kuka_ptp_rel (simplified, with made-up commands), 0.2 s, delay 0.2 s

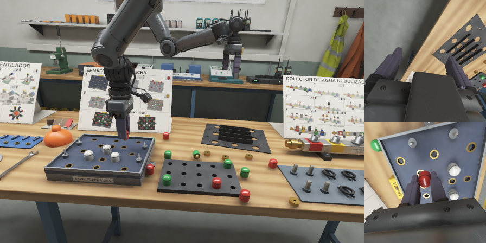R joints -5 77 -118 123 43 -39 -93, -96 -347 102, 0 1 -100, -35 -94 -1, 24. L joints 24 -11 -39 89 16 -115 25, 460 -50 271, 0 0 -100, 0 -100 0, 94. Torso joints 689. Base. Camera -104 -979 399, 30 88 -38, 95 -30 4

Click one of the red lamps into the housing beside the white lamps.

R: PTP_REL {A1 -0.02, A2 -0.34, A3 0.10, A4 -0.24, A5 -0.06, A6 -0.17, A7 0.11}
R: GRIP(1.3)
